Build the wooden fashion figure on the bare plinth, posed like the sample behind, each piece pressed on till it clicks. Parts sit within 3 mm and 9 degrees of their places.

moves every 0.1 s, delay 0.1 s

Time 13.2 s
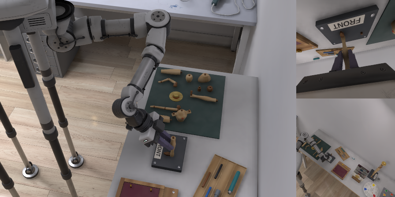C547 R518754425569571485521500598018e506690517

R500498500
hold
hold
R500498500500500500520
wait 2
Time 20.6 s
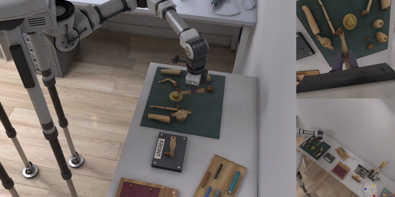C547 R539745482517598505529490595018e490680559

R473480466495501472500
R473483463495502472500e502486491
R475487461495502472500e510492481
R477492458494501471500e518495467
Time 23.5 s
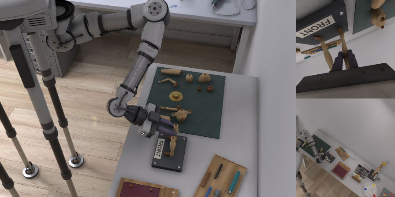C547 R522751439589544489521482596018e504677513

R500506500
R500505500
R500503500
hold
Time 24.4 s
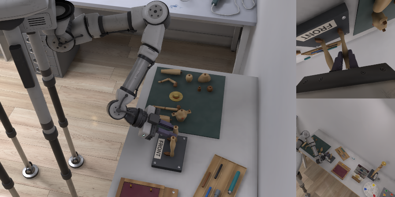C547 R522753439590543489520482596018e505679511

hold
hold
R501504500
R501501500
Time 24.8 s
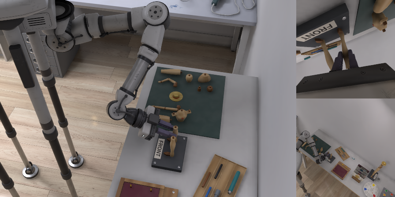C547 R522753439590542489520482596018e505679511

R501499500
R501498500
hold
hold
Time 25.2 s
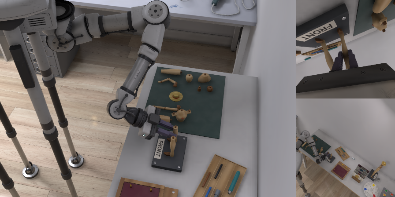C547 R522753439589544489521482596018e504678512

R501498500500500500522
hold
hold
hold
hold
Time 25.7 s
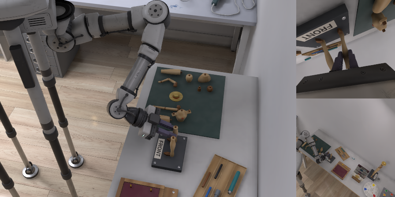C547 R522753439589545489521482596020e504678512

hold
hold
hold
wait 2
R495499501
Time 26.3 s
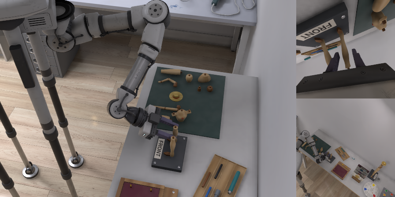C547 R522753439589544489521482596040e504678512

R489496502
R482492507
R479489514500500502500
R488492530500500508500
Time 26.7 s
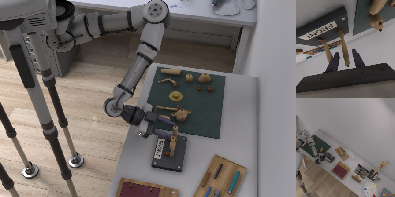C547 R517751441589545489521482596040e504676513

R499497544501499515500e487480563
R505502551502498522500e478481579
R506504550502498526500e470492586
R506504548502498528500e465500581
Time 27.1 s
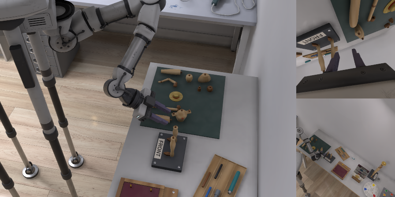C547 R516750459575565492523486596040e495669543

R506504547502497528500e464510572
R506503548502497528500e464508556
R506504548502497528500
R506503548503497528500
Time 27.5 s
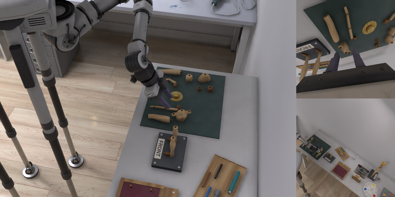C547 R518751479544590496523493597040e480671568

R506503547503497528500
R505503547503497528500
R504502547503498528500
R504502547504498528500
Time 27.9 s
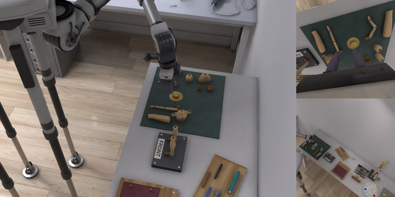C547 R520753502500600501520499598040e474673575

R505502547505497528500
R506502547505497528500
R505502547505498527500e514509489
R505503546505498523500e513507489
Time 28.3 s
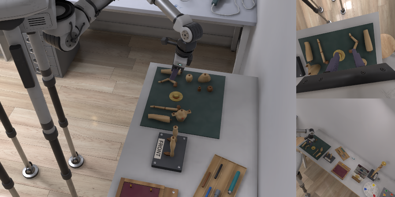C547 R522753519465594505516501599040e477677573

R506504544504499518500e511508491
R504507536503499511500
R502509526502500506500
R499509514
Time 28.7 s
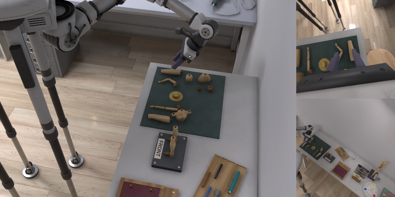C547 R524755536444583508514500599040e480681571

R498508505
R497505501
R498503500
hold
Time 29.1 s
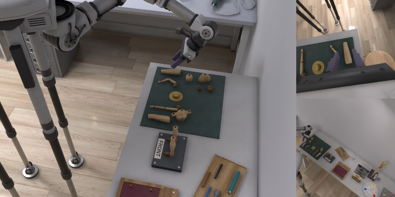C547 R523758539443582508515500599040e479682572

hold
hold
R496509501
R491519501501499500500
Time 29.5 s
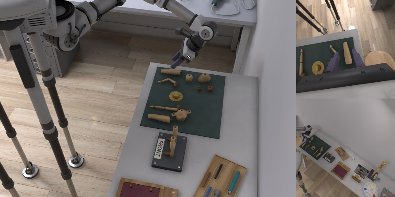C547 R522760539444582509515500599040e479683572

R488525502
R488524502
R490519502
R493514501
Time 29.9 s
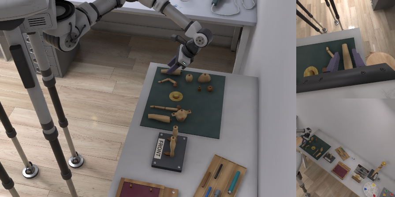C547 R517770539443582509514499599040e478687575

R496508501
R498505501
hold
hold
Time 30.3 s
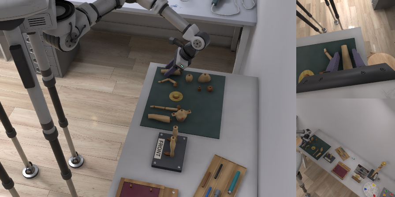C547 R516772540444582509514499599040e477688575

hold
R500500500500500499460
hold
hold
hold
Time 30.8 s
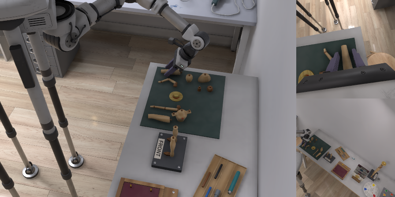C547 R516772540444583509514499599037e477688576

hold
hold
hold
hold
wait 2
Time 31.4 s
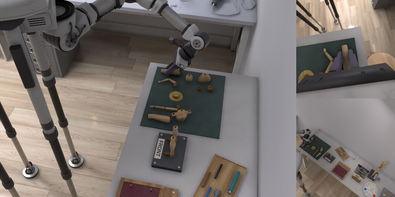C547 R516772540444583509514499599020e477688576

R500494500
R500488498
R499480492
R499474483499500498500
R499473468498500493500
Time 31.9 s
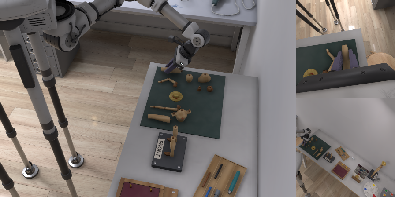C547 R516766537445583509514499599020e476684575

R498476455497500487500e496478499
R499480449496500482500
R500482448494500479500
R501483448494500477500
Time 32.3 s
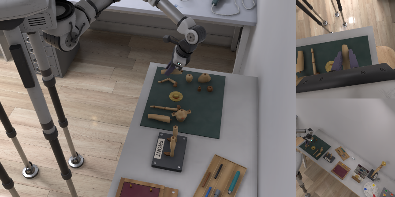C547 R516756519463593505514500599020e475675575

R501483448494500477500
R500483447494500477500
R500483447494500477500
R501483447495500477500e510497489
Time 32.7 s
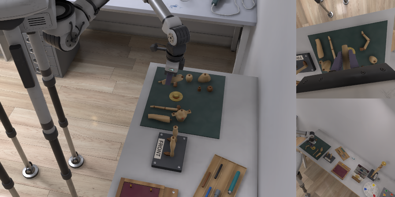C547 R516749496496600498515503599020e475668572

R501482447495501477500e514499485
R501483447495501477500e517495479
R501483447495501477500e523502474
R500483446495500477500e527503468
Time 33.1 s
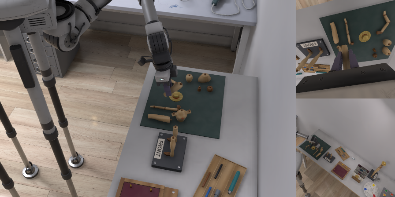C547 R517741474529595491518504598020e482668564

R500483447495500477500e527496459
R500482447495500477500e528500453
R500483447496500477500e530510448
R499485448496500479500e526506442
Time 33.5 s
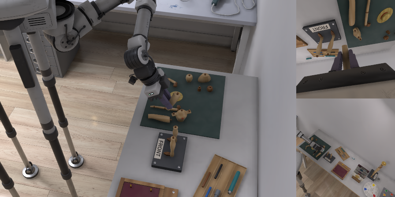C547 R517734451558580485519504598020e495669544

R499486450497500482500e519498440
R498489456498500487500
R498495465498500492500
R498501476
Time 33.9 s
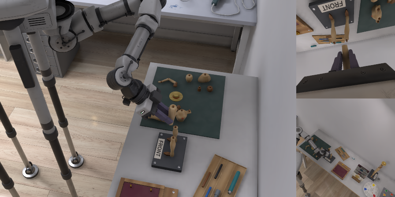C547 R517729431575564483520503598020e501669522

R499505485
R499506493
R500506498
R500504500
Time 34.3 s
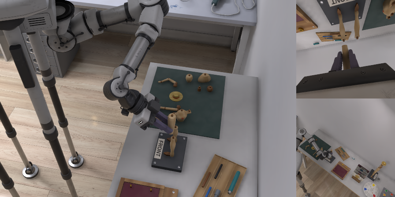C547 R517731426576562482520503598020e502670518

R500502500
hold
hold
hold
R502501500501500499500
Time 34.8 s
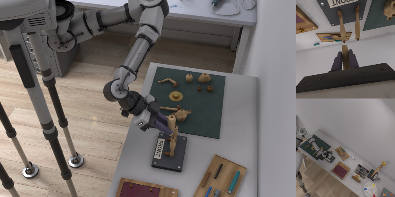C547 R517732426576562482520503598020e502670517

R504502499
R505503499
R505504499
R504503499
